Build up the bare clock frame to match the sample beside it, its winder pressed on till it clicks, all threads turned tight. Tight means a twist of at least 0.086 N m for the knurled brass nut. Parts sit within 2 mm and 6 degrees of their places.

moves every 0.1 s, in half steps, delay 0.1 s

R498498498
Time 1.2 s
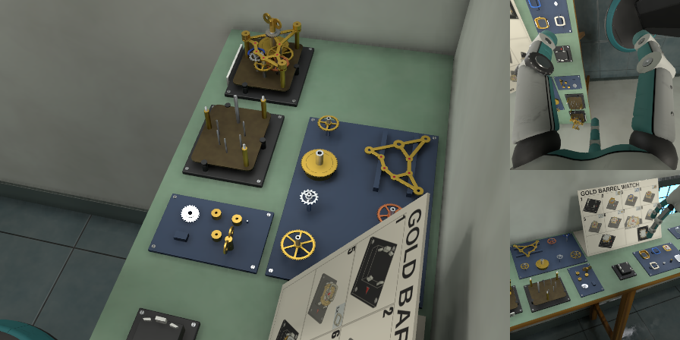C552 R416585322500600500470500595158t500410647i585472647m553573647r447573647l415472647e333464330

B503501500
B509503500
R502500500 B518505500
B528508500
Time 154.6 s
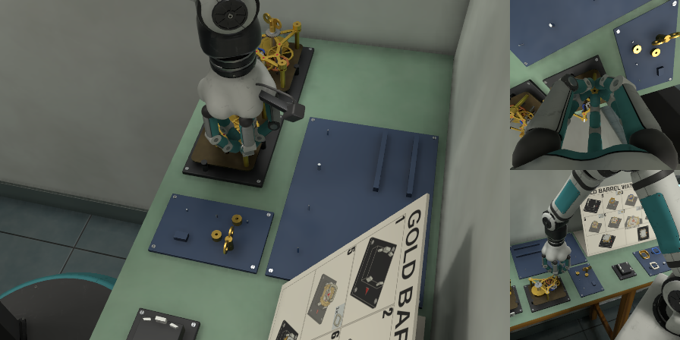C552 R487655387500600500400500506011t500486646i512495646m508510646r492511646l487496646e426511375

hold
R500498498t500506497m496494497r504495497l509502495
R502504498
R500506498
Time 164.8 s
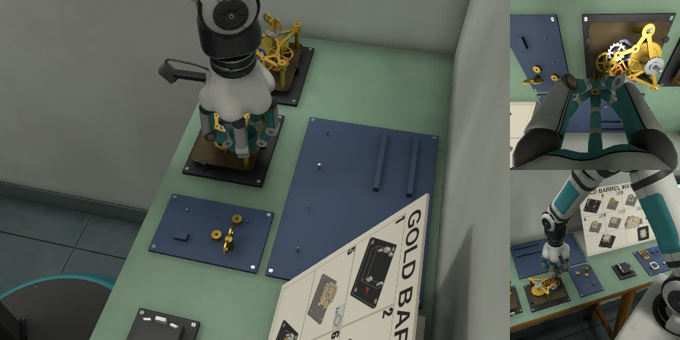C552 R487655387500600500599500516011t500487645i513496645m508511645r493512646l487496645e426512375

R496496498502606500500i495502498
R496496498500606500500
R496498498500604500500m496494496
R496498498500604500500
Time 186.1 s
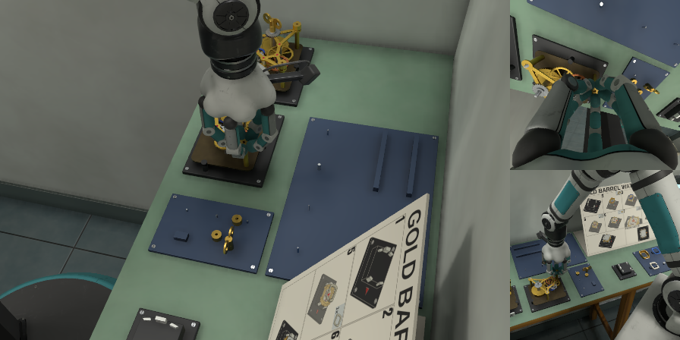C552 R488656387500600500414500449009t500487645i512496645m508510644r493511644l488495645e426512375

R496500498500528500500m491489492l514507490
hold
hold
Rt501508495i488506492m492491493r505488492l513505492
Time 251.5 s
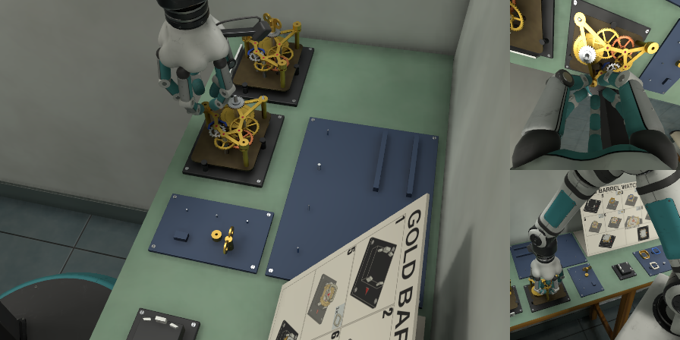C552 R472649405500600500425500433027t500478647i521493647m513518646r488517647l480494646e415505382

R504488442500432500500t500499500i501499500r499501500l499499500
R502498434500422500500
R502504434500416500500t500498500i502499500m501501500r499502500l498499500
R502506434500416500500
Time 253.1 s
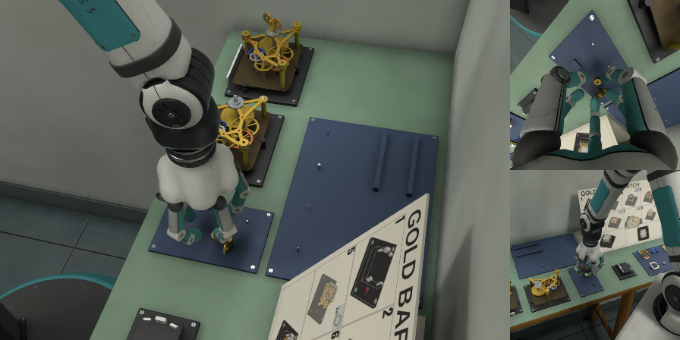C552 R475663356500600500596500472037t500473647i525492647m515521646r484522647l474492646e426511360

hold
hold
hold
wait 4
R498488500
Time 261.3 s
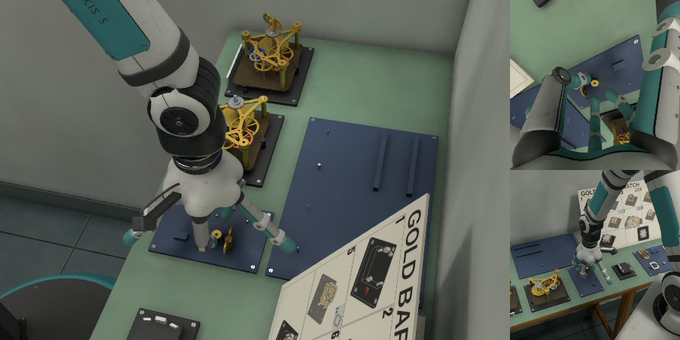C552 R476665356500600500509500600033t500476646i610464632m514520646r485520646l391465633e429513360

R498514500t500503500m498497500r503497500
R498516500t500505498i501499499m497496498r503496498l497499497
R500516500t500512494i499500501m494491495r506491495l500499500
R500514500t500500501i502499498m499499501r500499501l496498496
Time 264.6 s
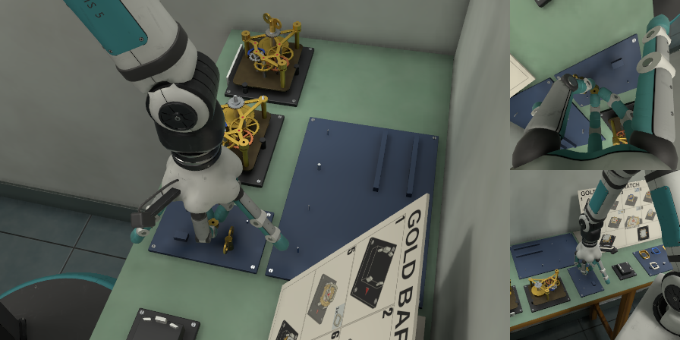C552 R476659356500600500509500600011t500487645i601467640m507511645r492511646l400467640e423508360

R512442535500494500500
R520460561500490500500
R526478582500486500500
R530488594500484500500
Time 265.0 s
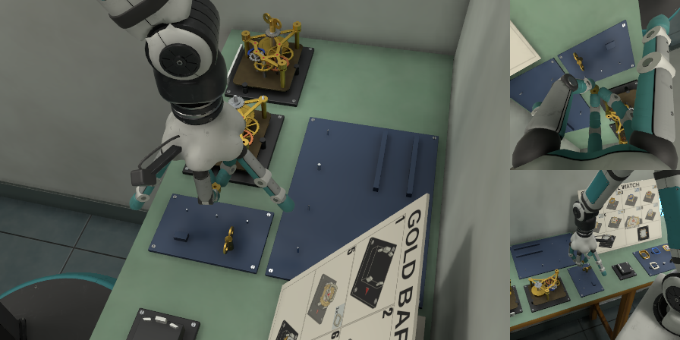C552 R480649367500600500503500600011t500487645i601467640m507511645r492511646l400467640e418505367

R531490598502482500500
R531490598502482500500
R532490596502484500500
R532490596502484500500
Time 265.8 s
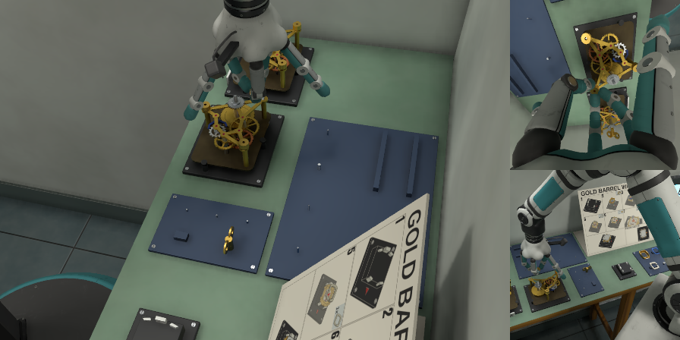C552 R493647408499600499479500598011t500487645i601467640m507511645r492511646l400467640e426513385

R505530514502498498500
R502522502
R498510498
R498502498
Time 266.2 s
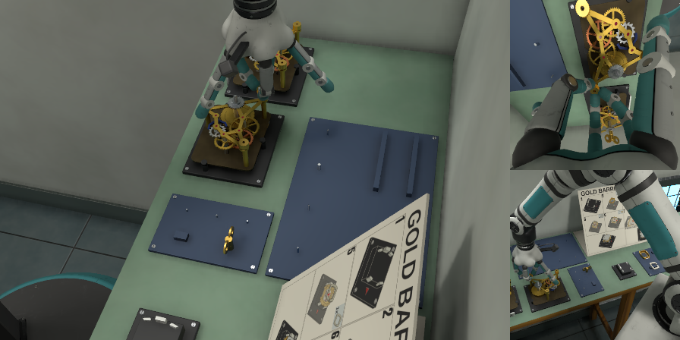C552 R494653412500600500477500597011t500487645i601467640m507511645r492511646l400467640e428516386

hold
hold
Rt500504498i499500501m498496498r504495497
hold
hold
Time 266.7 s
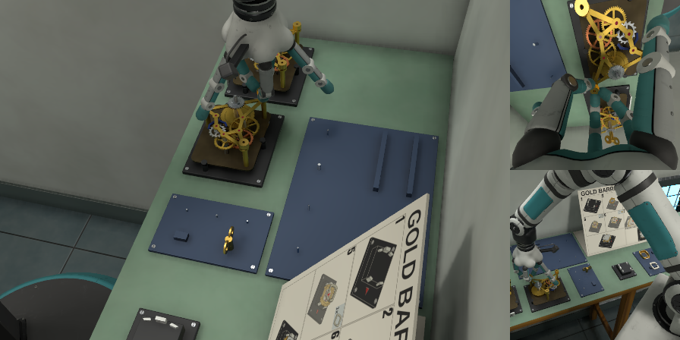C552 R494653412500600500477500597011t500487646i600467640m508511645r492511646l400467640e428516386

R500498496
hold
hold
hold
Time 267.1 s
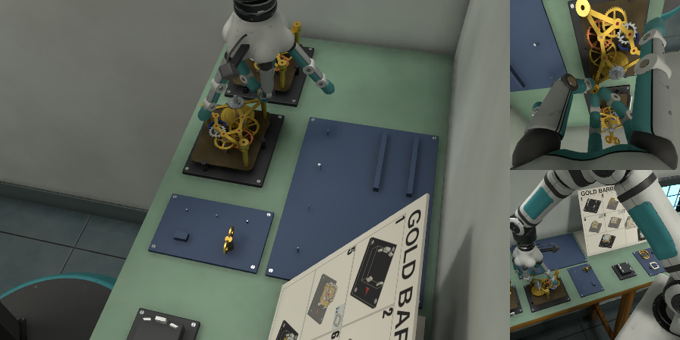C552 R495653411500600500477500597011t500486646i598468641m508510645r493511646l400467640e429516386

hold
R500500498
R500504498
R500506498
R500506498
R498506498m498497498r502496498
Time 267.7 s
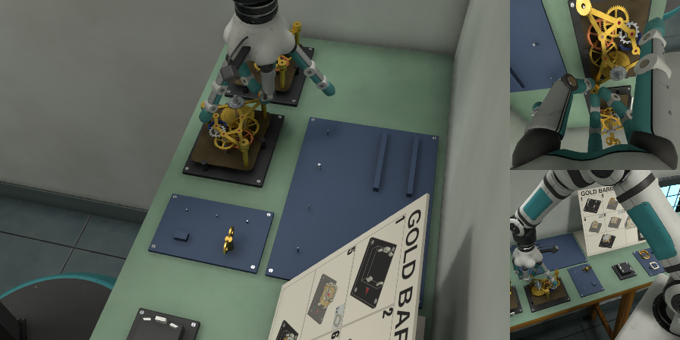C552 R495654412500600500477500597011t500486646i598468641m508510645r493511646l400467640e429517387

hold
hold
hold
R498496498
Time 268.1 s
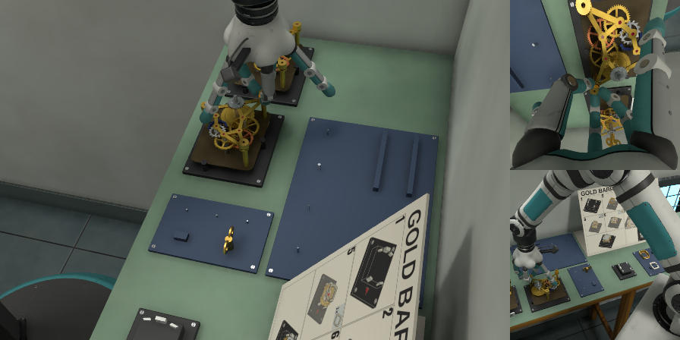C552 R495654412500600500477500597010t500486646i598468641m508510645r492511646l400467640e429517387

R496492498
R496496500
R496500500
R498504498
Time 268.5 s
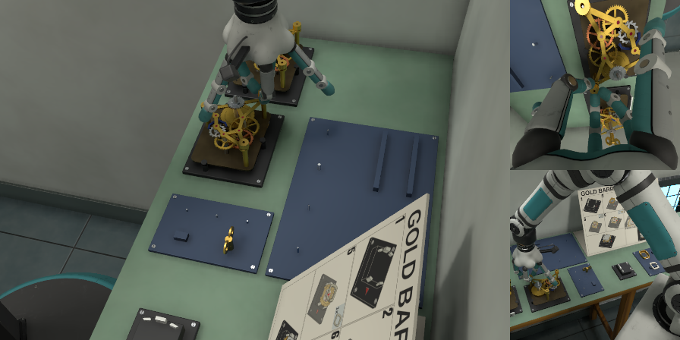C552 R495654412500600500477500597011t500486646i598468641m508510645r492511646l400467640e429517387

R498504498
hold
Rm498498499r502496498
hold
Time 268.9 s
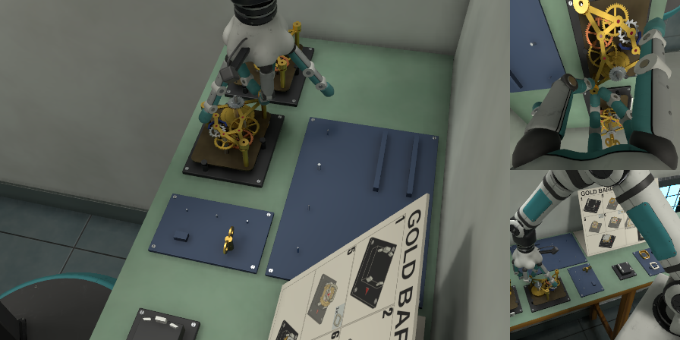C552 R495655412500600500477500597011t500486646i598468641m507510645r492511646l400467640e429518387

hold
Rt500503499i501500499m499498499r502496498
Rt500501499m500499499r501499499
Rt500499500i501500500m501500500r500500499
Rm501501500r500501500
Rt500499500r500501500
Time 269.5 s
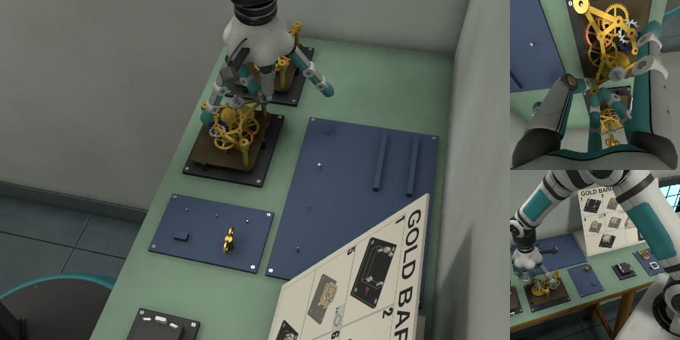C552 R495655412500600500477500597013t500485646i596469642m508511645r491512646l400467640e429517387

Rt500499500m501501500r499501500
Rt500497500m502502500r498502500
Rt500496500i499500500m502503500r497503500
Ri503499498l498499498
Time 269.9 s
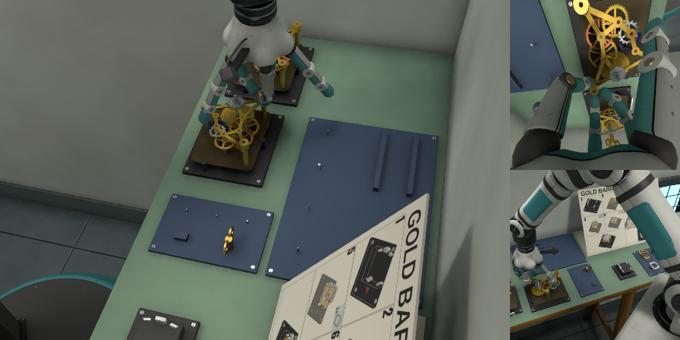C552 R494655412500600500477500597019t500483646i597468641m510513645r489515646l400467640e429517387

Rt500497500i509497494m502503501l494498495
Ri512496491l495499496
Rt500498501r500501500l488496490
Ri507498494m501501501
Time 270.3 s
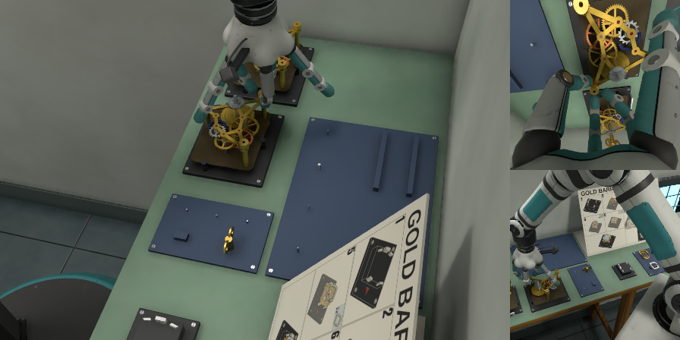C552 R495655412500600500477500597024t500480646i608465634m511516646r488516647l398467638e429517387

Ri504499496l491497492
Ri503499497l493498494
Rl496499496
R498494498i504499496
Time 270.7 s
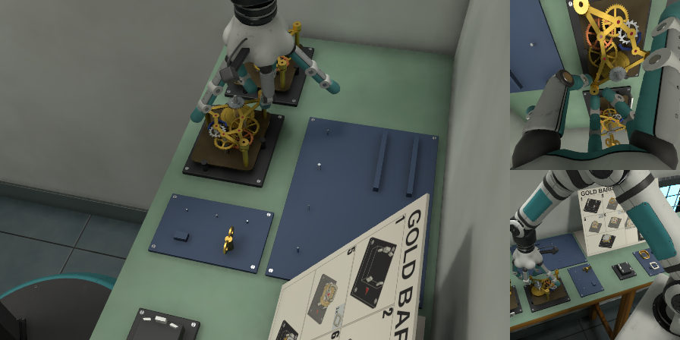C552 R495655412500600500477500597026t500479647i610464632m512517647r488517647l390464632e429517387

R498490498l496499496
R498482498l496499496
R498476498l496499496
R500476498l496499496
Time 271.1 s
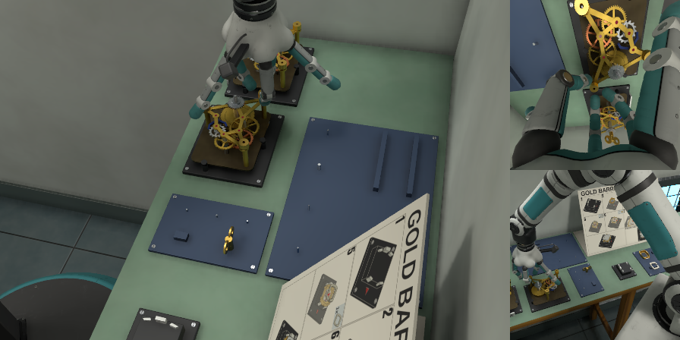C552 R494652412500600500477500597026t500479647i611464631m512517647r488517647l391465632e428516386

R500482498
Rl496499496
hold
hold
Rt500497501i502499498m502503501r498503501l498499497
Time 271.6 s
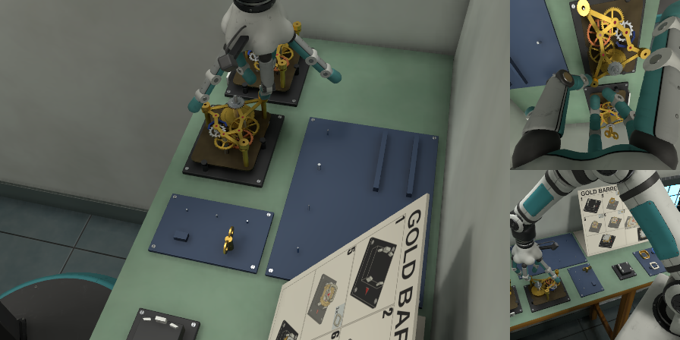C552 R495650412500600500477500597026t500479647i611464631m512517647r488517647l390465632e427515386

Rt500480505i496501503m512516505r488516505l504501503
Rt500459506i485505510m526536506r474536506l513504509
Rt500445500i479507513m535548500r465547500l519506511
Rt500453494i482506509m529540494r471540494l516505508
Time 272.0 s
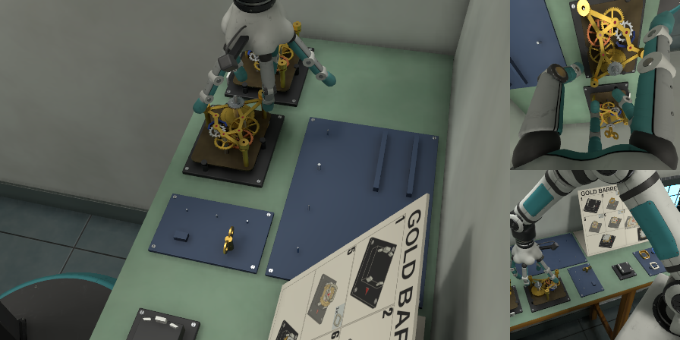C552 R495650412500600500477500597106t500438653i596469643m535549654r465549653l404469643e427515386

Rt500472494r483524493
hold
Rt500496499l501500500
hold
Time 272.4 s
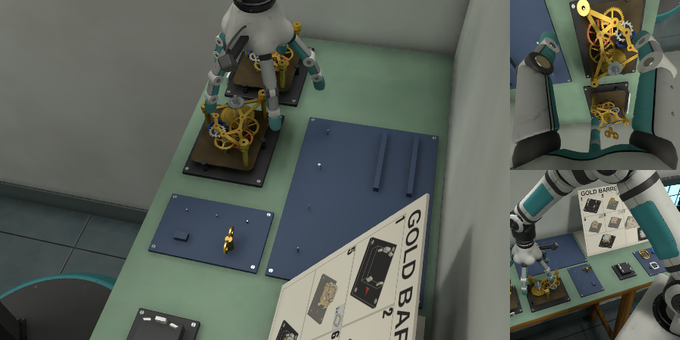C552 R495650412500600500477500597158t500410647i585472646m552572646r448572647l414472647e427515386

Rt500501499i499500500r500499500l501500500
R498496498500498500500t500501500r500499500
R498496498500496500500m499499500
R498496498500492500500t500501501i499500501m499498501r501499501l501500501
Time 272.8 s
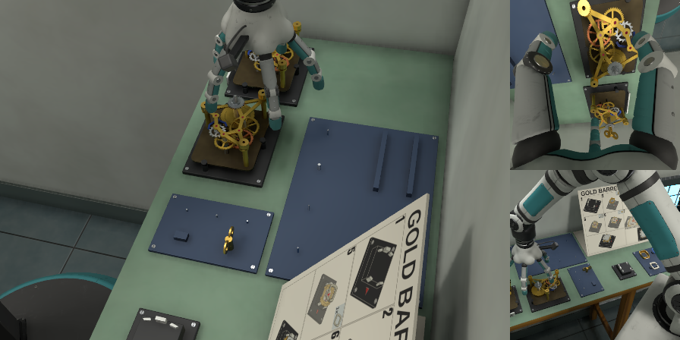C552 R494649412500600500476500597158t500411647i584473647m552572646r448571647l415472647e427515386

R498496498500488500500t500507502i491503503m494492503r506492503l509503503
R500496498500484500500t500501500i498501500m499498500r501498500l502501500
R500498496500484500500t500503499i498501499m498498499r501498499l502501499
R498498496500484500500i500500498m499499498r500500498l500500498
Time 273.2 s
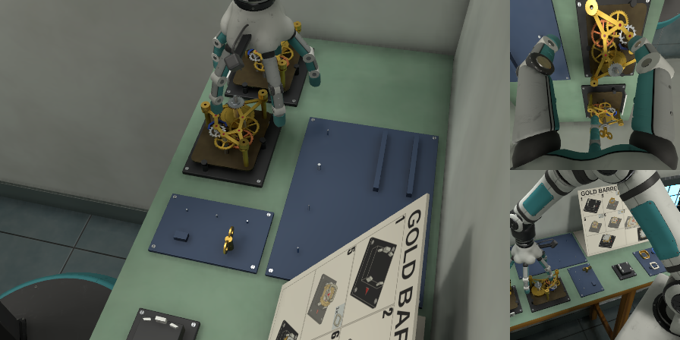C552 R495649412500600500465500594153t500414647i580474648m549568647r451568648l420474648e427515386

R498498498500484500500t500503499i498501499m498497499r502498499l502501499
R498498498502484500500t500504500i496501500m497496500r502497500l503501500
R498498498502484500500t500504500i495501500r503496500l504501500
R498496498500482498500t500504500i496501500m497496500r503496500l504501500
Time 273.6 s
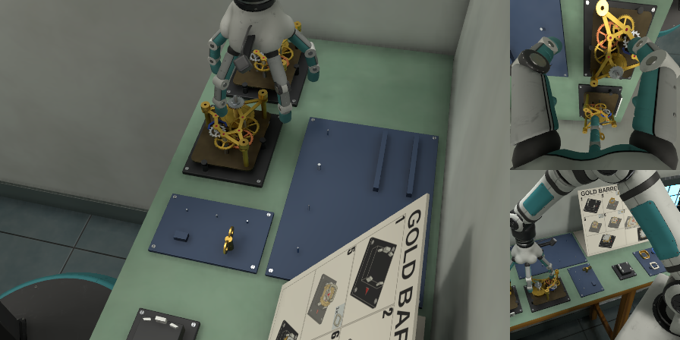C552 R494649412500600500454500589143t500419647i576475647m546564647r453564647l423475647e427515386

R498496498500482498500t500504500i496502500m497496500l504501500
R498498498500484500500t500506500i496502500m497496500r503497500l504501500
R500498496500484500500t500503500i496502500m498496500r503496500l504501500
R500498498500484500500t500504500i496501500m497496500l504501500
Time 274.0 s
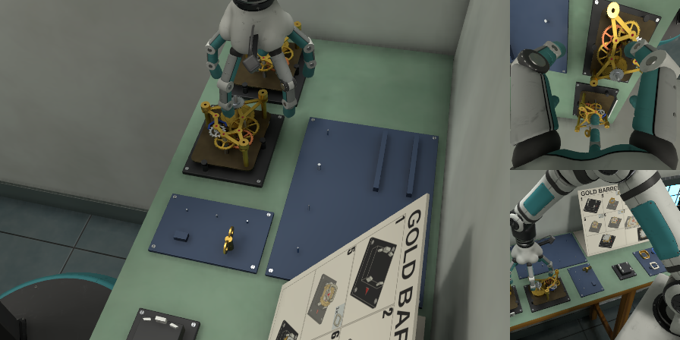C552 R495649412500600500443500582132t500425647i571477647m543559646r457560647l428476647e426514386

R498496498500484500500i496501500m497496500r503496500l504502500
R498498498500484500500t500505500i495501500m497496500r503496500l504501500
R498498498500482500500t500503500i495501500m497496500r503496500l504502500
R498498498500482500500t500505500i495501500m497496500r503496500l504501500
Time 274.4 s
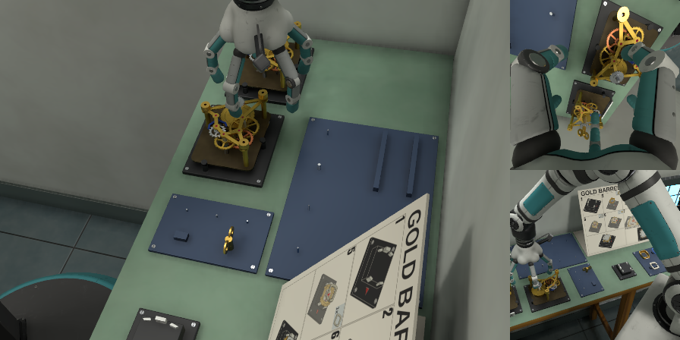C552 R494649412500600500433500574121t500430647i566479647m539554646r460555647l433478647e426514386

R498496498500484500500t500507500i495502500m497496500r503496500l504502500
R500496498500484500500t500509500i495502500m497496500r503496500l507502500
R500498498500484500500t500507500i495502500m497496500r503496500l505501500
R498498496500484500500t500506500i495502500m497496500r503496500l504501500
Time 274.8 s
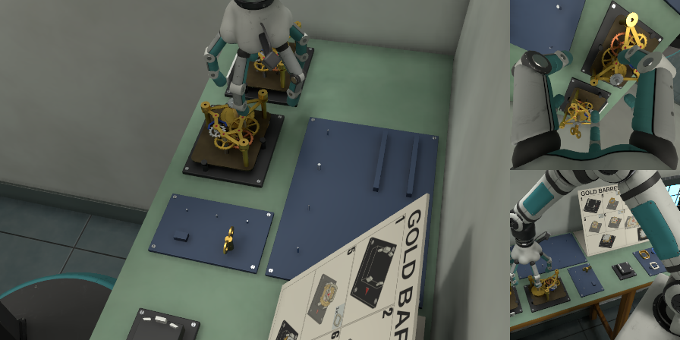C552 R495648412500600500424500565107t500439647i560480647m536549646r463551647l439480647e426514386

R498498496502484500500t500499500i495502500m497496500r503496500l505502500
R498496498502484500500t500502500i495502500m497496500r503496500
R498498498500482500500t500503500i495501500m497496500r503496500l505502500
R498498498500482500500i495501500m497496500r503496500l505501500
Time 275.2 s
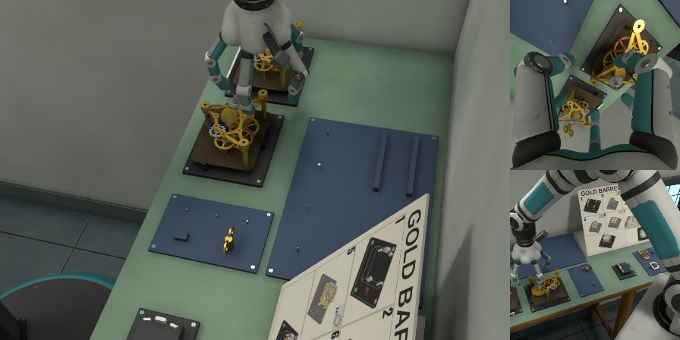C552 R494648412500600500416500555098t500442647i554483647m533545646r467546647l444482647e426514386

R500498498500484500500t500505500i495501500m497496500r503496500l505501500
R500496498500484500500t500505500i495502500m497496500r503496500l505501500
R498498498500484500500t500505500i495502500m497496500r503496500l505502500
R498498498500484498500t500505500i495502500m497496500r503496500l505502500
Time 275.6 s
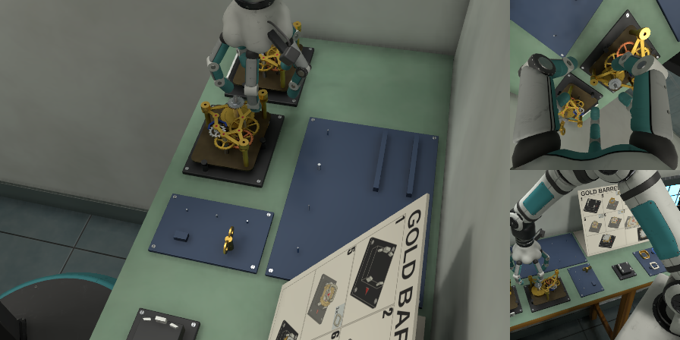C552 R495648412500600500410500544086t500448647i548484647m529540646r470542647l450483647e426514386

R498498498500482498500t500505500i495502500m497496500r503496500l505502500
R498496498500482500500t500505500i495502500m497496500r503496500l505502500
R498496498500484500500t500506500i495502500m497496500r503496500l505502500
R498498496500484500500t500506500i495501500m497496500r503496500l505502500
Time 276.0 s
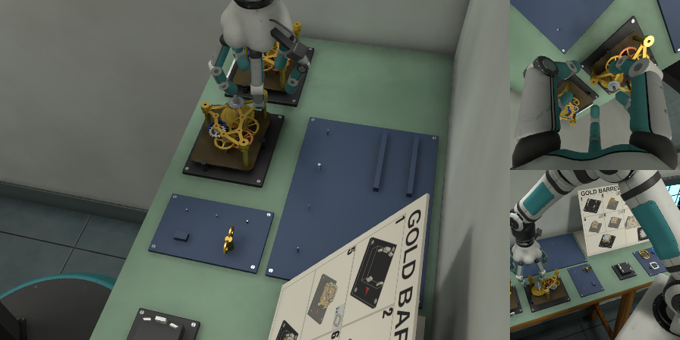C552 R494648412500600500405500532075t500454647i543486647m526536646r473537647l455486647e426514386

R498498496500484500500t500506500i495501500m497496500r503496500l505502500
R500498498500484500500t500506500i495501500m497496500r503496500l505502500
R500496498502482500500t500506500i495502500m497496500r503496500l505502500
R498498498502482500500t500506500i495502500m497496500r503496500l505501500
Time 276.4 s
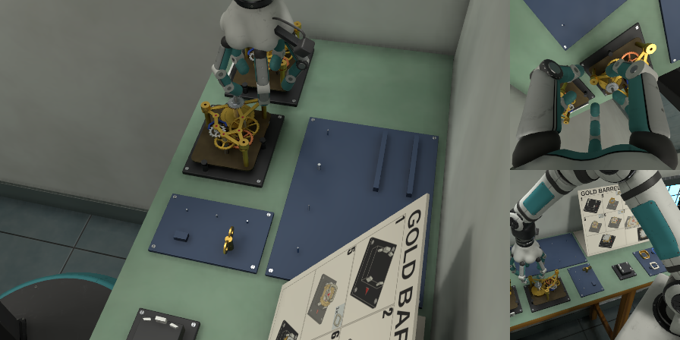C552 R495648412500600500402500519061t500462647i537488647m523531646r477532647l461488647e426514385

R498498498500484500500t500505500i495502500m497496500r503496500l505501500
R498498498500484500500t500505500i495502500m497496500r503496500l505501500
R498496498500484500500t500504500i495502500m497496500r503496500l505502500
R498496498500484500500t500505500i495502500m497496500r503496500l505502500
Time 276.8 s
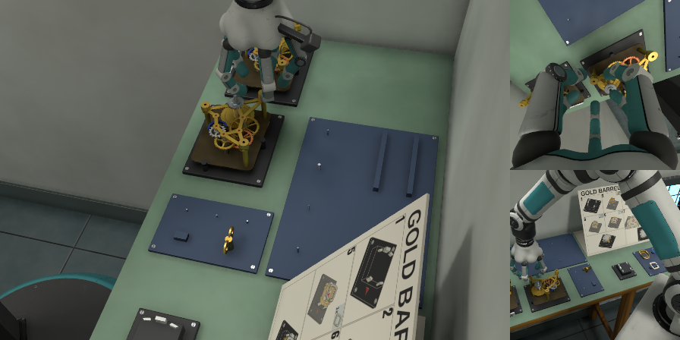C552 R494648412500600500400500507049t500468647i531490647m519526646r480527647l467489647e426514385

R498498498500484500500t500504500i495502500m497496500r503496500l505502500
R498498498500484500500t500505500i495501500m497496500r503496500l505502500
R500498498500484500500t500504500i495501500m497496500r503496500l506502500
R500500498500484500500t500504500i495501500m497496500r503495500l506502500
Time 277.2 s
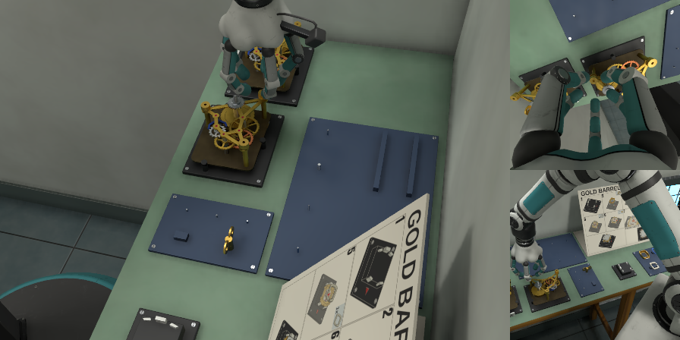C552 R495648412500600500400500494038t500474647i525492647m516522647r484523647l473491647e426514386

R498504496500488500500t500503498i496501498m498497498r502496498l504501498
R498504496500492500500t500509496i489504495m493491495r507491495l511503495
Rt500501500i499500500m499499500r501499500l502500500
Rt500502500i497501499m498498499r502497499l504501499
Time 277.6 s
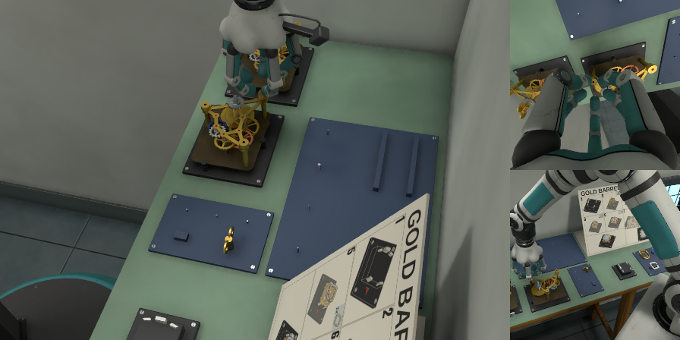C552 R494649412500600499401500488023t500481644i518494644m511515644r488516644l481494644e426514386

Rt500496502i505499502m503504502r498503502l496499502
Rm502503502l498499501
R498500498i503499502
R498504498m501501501r499501501l499500501
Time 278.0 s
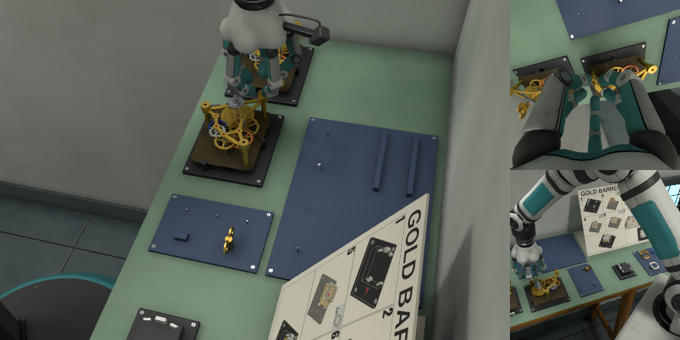C552 R495649412500600499401500488030t500477646i522493646m513519646r487518646l479493646e427514386

R498504498
hold
hold
R498504498i499500500
R500508498t500503499i494502498m497496498r503496498l505502498
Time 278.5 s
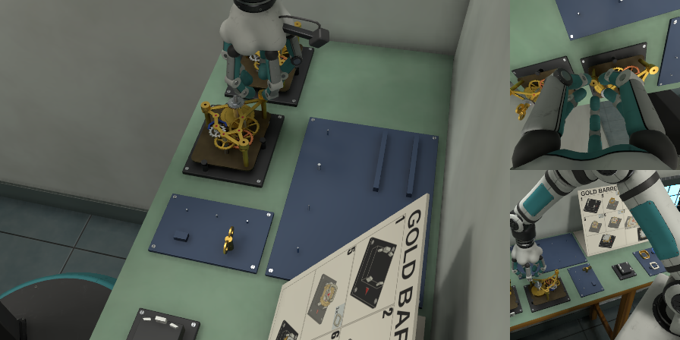C552 R494649412500600500401500488031t500477646i522493647m514519646r486519647l478493647e427515386

R500514500t500501500i498501500m499499500r501499500l501500500
R500516500t500501500r501499500l501500500
R498516498t500502499i497501498m498497499r502497499l504501499
R498512496t500501500i499500500m500500501r500500501l500500501
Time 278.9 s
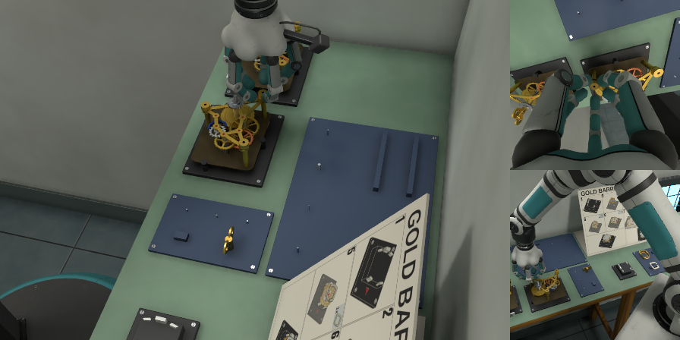C552 R495653412500600499401500488027t500478646i519494647m513518646r487517646l480493646e429517387

R498508496t500499500m501500500r500501500l499500500
R498504498t500502499i496501498m498497498r502497498l503501498
Rt500500501i500500501m499499500r500499500l501500500
Rt500499500i499500500
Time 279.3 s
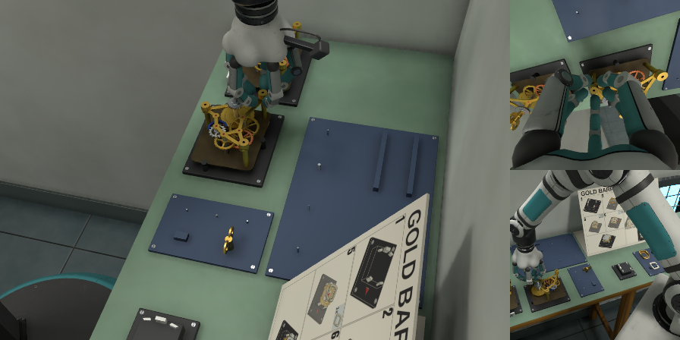C552 R495655412500600499401500488023t500480645i516495645m511515645r489516645l482494645e430518387

Rt500502499i496501498m498497498r502497498l504501498
Rt500502501i499501501m499499501r501499501l501500501
Rt500504501i498501501m498498501r502498501l503501501
Rt500503501i498501502
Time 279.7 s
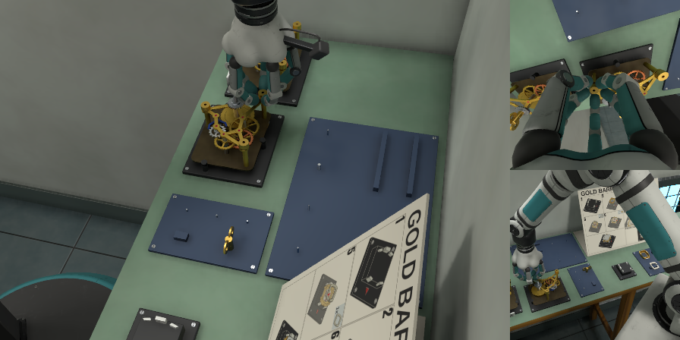C552 R495655412500600499401500488019t500482647i515495647m510514647r490514647l484495647e430518387

Rt500505500i496501500m497496500r503497500l504502500
Rt500502499i498501499m499498499r501498499l502501499
Rt500504497i494502496m496495496r504495496l507502496
Rt500505497i492502495m496494496r504494496l508502495
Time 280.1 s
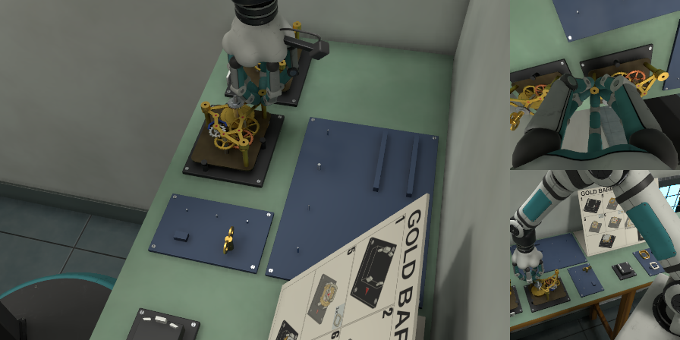C552 R495655412500600499401500488013t500485646i513496646m508511645r492511645l486495646e430518387

Ri493502496l507502496
Rm497496498r503496498
hold
Rl507502496
Rm497496497
R498498498502506500500i493501496r503495497
R498498498502544500500l508503496
R498498498500584500500t500505497
